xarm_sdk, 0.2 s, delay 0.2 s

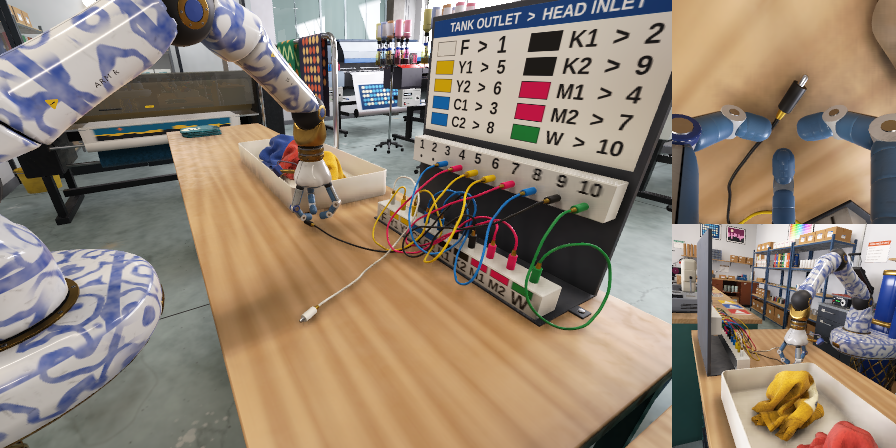R 581 209 848, 0 0 -100, 97 25 0, 24, tips 0 -19 133, 17 10 133, -18 10 133. Base. Camera 288 -480 1190, 41 80 -44, 88 -47 -3
arm.set_servo_cartesian([581.3, 209.0, 848.3, 179.7, 0.0, 104.4])
arm.set_gripper_position(141)
arm.move_thumb(0.0, -19.5, 132.7)
arm.move_index(17.3, 9.7, 132.5)
arm.move_middle(-17.5, 9.6, 133.0)
base.move(0.0, 0.0, 0.0)

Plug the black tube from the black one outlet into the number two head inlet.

arm.set_servo_cartesian([580.6, 212.3, 818.3, 179.6, -0.1, 103.1])
arm.set_gripper_position(142)
arm.move_thumb(0.0, -20.1, 132.8)
arm.move_index(16.9, 9.6, 132.3)
arm.move_middle(-18.1, 10.1, 133.0)
base.move(0.1, 0.0, 0.0)
